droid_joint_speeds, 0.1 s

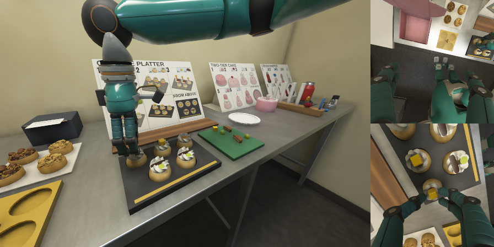R joints 88 51 -78 102 87 -81 -82, 456 -121 65, 0 1 -100, -88 47 1, 23, tips 0 -21 146, 12 20 146, -12 20 146. L joints 117 73 -60 101 -58 115 -26, 382 215 412, -1 -1 -100, 0 -100 1, 126, tips 0 75 145, 12 -74 147, -12 -74 147. Torso joints 470. Base. Head -39 24. Camera 179 -59 234, 71 -58 -41, -63 -77 0

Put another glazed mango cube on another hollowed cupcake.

[0.10, 0.05, 0.07, 0.05, 0.11, -0.11, 0.01, 0.82, 0.000, 0.000, 0.000, 0.000, 0.000, 0.000, 0.000, 0.000, 0.000, 0.00, 0.00, 0.00, 0.00, 0.00, 0.00, 0.00, 0.00, 0.000, 0.000, 0.000, 0.000, 0.000, 0.000, 0.000, 0.000, 0.000, 0.000, 0.000, 0.000, 0.00, 0.00, 0.00]
